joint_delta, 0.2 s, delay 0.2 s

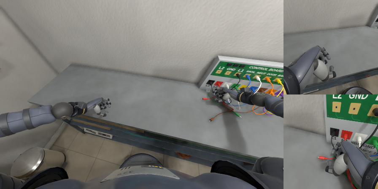R joints 56 80 -87 69 158 -32 -35, 517 -531 43, 13 56 -82, 98 -22 0, 13, tips 17 27 106, 17 67 108, 7 44 74, -10 40 66, -21 40 60. L joints 75 78 -107 128 51 -20 70, 412 183 90, -10 -57 -82, -98 18 0, 13, tips 17 -27 107, 17 -67 107, 7 -44 74, -10 -40 66, -22 -39 60. Torso joints 752. Base. Head -2 52. Camera 125 -2 597, 62 -2 -79, -3 -100 0

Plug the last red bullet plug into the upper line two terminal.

R428422596415466412443499t500500500i500500500m500500500r500500500l500500500 L501501500501500499500501t500500500i501500500m500500500r500500500l500500499
